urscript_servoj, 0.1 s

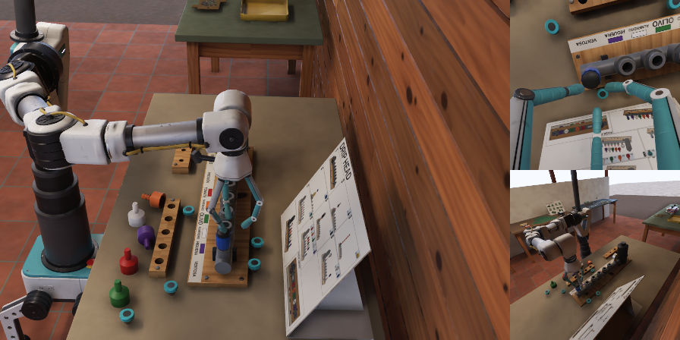R joints 113 63 -100 65 -85 97 134, 602 -491 163, 0 1 -100, 68 74 1, 39, tips 0 -26 199, 23 11 199, -20 16 199. Torso joints 268. Base. Camera 652 -1530 1024, 0 83 -56, 100 2 2
servoj([1.9682, 1.1014, -1.7429, 1.1361, -1.4876, 1.7016, 2.3428])
rq_move(198)
set_thumb([0.000, -0.026, 0.199])
set_index([0.023, 0.011, 0.199])
set_middle([-0.020, 0.016, 0.199])
set_torso([0.268])
set_base([0.000, 0.000, 0.0000])

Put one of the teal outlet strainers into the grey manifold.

servoj([1.8812, 0.9926, -1.7424, 0.9860, -1.4789, 1.6272, 2.3007])
rq_move(192)
set_thumb([0.000, -0.028, 0.199])
set_index([0.024, 0.014, 0.200])
set_middle([-0.024, 0.015, 0.200])
set_base([0.000, 0.000, 0.0001])
